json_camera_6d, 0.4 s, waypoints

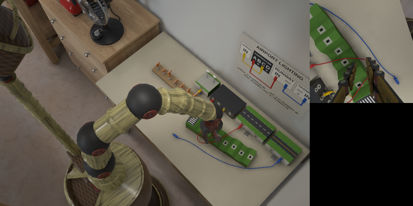R 266 167 1529, 10 46 88, -94 34 -7, 24. Base. Camera 1571, -8 -45 -89
{"arm": {"position": [0.266, 0.167, 1.529], "rotation": [0.331, 0.823, -0.462, -0.938, 0.340, -0.067], "gripper": 0.024}, "base": [0.000, 0.000, 0.000]}

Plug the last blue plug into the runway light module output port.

{"arm": {"position": [0.114, 0.130, 1.581], "rotation": [0.739, 0.565, -0.366, -0.667, 0.688, -0.284], "gripper": 0.024}, "base": [0.000, 0.000, 0.001]}
